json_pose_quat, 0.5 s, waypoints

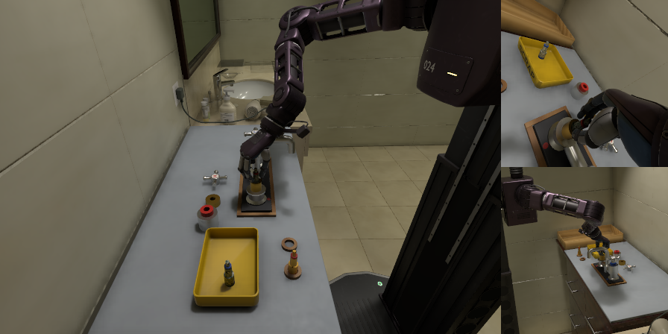R 456 -94 927, 0 0 -100, 94 34 0, 17, tips 13 25 104, 20 55 106, 6 54 105, -8 34 56, -17 33 50. Base. Camera 504 477 1321, -5 -84 -54, -100 8 -3
{"arm": {"position": [0.456, -0.094, 0.927], "rotation": [0.002, 0.572, 0.820, -0.001], "gripper": 0.017, "thumb": [0.013, 0.025, 0.104], "index": [0.020, 0.055, 0.106], "middle": [0.006, 0.054, 0.105], "ring": [-0.008, 0.034, 0.056], "little": [-0.017, 0.033, 0.050]}, "base": [0.000, 0.000, 0.000]}

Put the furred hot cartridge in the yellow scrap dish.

{"arm": {"position": [0.457, -0.094, 0.926], "gripper": 0.000, "thumb": [0.013, 0.030, 0.104], "index": [0.020, 0.046, 0.105], "middle": [0.006, 0.047, 0.105], "ring": [-0.008, 0.033, 0.055], "little": [-0.018, 0.032, 0.049]}}
